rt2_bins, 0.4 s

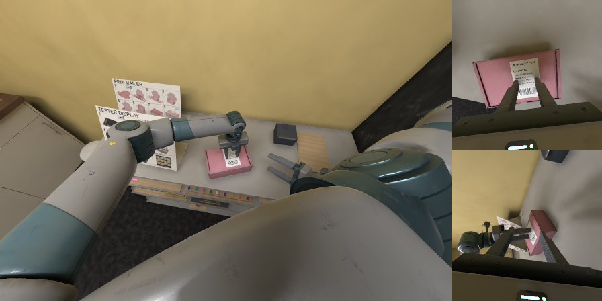R 320 -365 1031, 90 29 -32, -34 3 -94, 70. L 467 -239 965, 3 -1 -100, -23 -97 0, 44. Base. Head -26 57. Camera 116 -35 1649, 48 -23 -84, -44 -90 0

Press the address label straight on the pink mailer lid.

0 128 128 129 128 128 128 115 126 130 119 128 128 128 168 128 128 128 128 128
